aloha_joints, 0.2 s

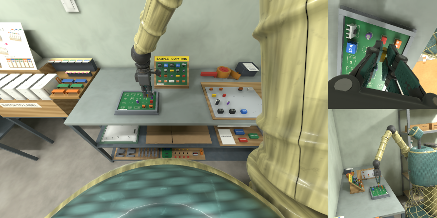R joints 149 -8 26 109 -12 -41 130, 639 52 103, -1 -1 -100, -100 8 1, 11. Torso joints 509. Base. Camera 128 -5 554, 65 -5 -76, -7 -100 0
[2.600, -0.141, 0.462, 1.907, -0.201, -0.713, 2.275, 0.10, 0.509, 0.000, 0.000, 0.000]

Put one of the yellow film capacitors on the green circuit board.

[2.588, -0.166, 0.476, 1.881, -0.186, -0.712, 2.286, 0.00, 0.509, 0.000, 0.000, 0.000]
